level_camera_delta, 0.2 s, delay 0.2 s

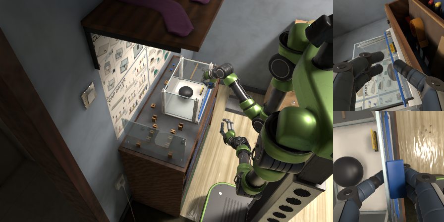R 259 1106 1148, 7 94 34, 92 7 -38, 0, tips 0 -8 145, 12 6 146, -12 6 146. L 357 1257 967, -13 3 99, -42 91 -8, 15, tips 0 16 145, 12 -15 146, -12 -15 146. Base. Camera 2105, 0 76 65, 100 0 0

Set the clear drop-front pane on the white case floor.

R496510501500502500500t500522487i500478488m500483491 L500500500500500500499i500500500m500501500 B500500500
